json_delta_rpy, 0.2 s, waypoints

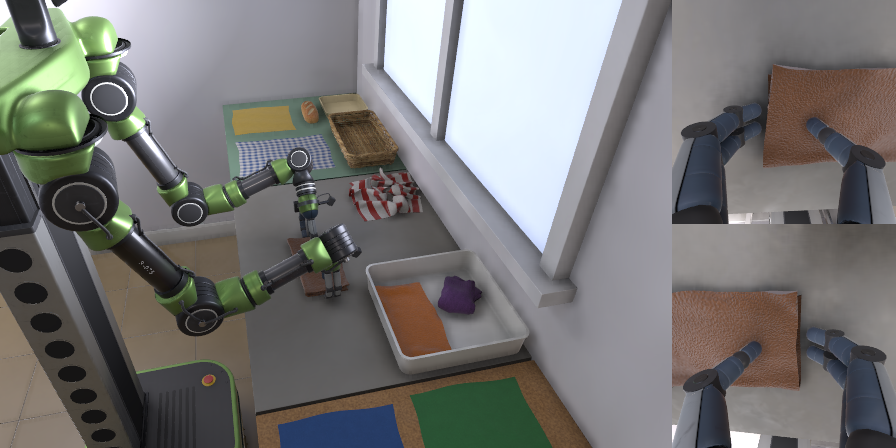R 550 -48 20, -1 10 -99, 4 -99 -10, 50, tips 0 -34 146, 12 33 147, -12 33 147. L 542 162 20, 0 -10 -99, 4 -99 10, 50, tips 0 34 145, 12 -33 147, -12 -33 147. Base. Camera 344 -1030 975, 18 78 -60, 97 -23 -1

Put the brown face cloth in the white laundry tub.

{"right": {"position": {"x": -0.5, "y": 1.7, "z": -2.6}, "grip": 0.32, "thumb": {"thumb_x": 0.0, "thumb_y": 5.0, "thumb_z": 0.0}, "index": {"index_x": 0.0, "index_y": -5.1, "index_z": 0.2}, "middle": {"middle_x": 0.0, "middle_y": -5.0, "middle_z": 0.0}}, "left": {"position": {"x": -0.3, "y": -1.9, "z": -1.6}, "grip": 0.32, "thumb": {"thumb_x": 0.0, "thumb_y": -5.0, "thumb_z": 0.0}, "index": {"index_x": 0.0, "index_y": 5.0, "index_z": 0.0}, "middle": {"middle_x": 0.0, "middle_y": 5.0, "middle_z": 0.0}}, "base": {"forward": 0.0, "left": 0.1, "turn_left": 0.0}}
